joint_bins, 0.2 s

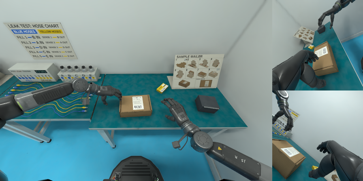R joints -7 59 -37 130 -59 -29 100, 386 -172 173, 68 30 -67, 61 26 75, 80, tips 15 -1 125, 21 94 126, 4 94 126, -13 95 122, -28 96 107. L joints 71 55 -86 102 103 -40 -37, 448 145 165, 4 -14 -99, -33 93 -15, 75, tips 15 -1 124, 21 -91 126, 4 -92 126, -13 -93 121, -27 -91 109. Torso joints 336. Base. Head 0 47. Camera 77 0 677, 67 0 -74, 0 -100 0

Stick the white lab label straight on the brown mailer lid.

128 128 128 128 128 128 128 212 128 128 128 128 128 128 128 128 128 128 128 128 128 128 128 125 148 130 131 147 135 107 199 128 128 128 128 128 128 128 128 128 128 128 128 128 128 128 128 128 128 128 128 128
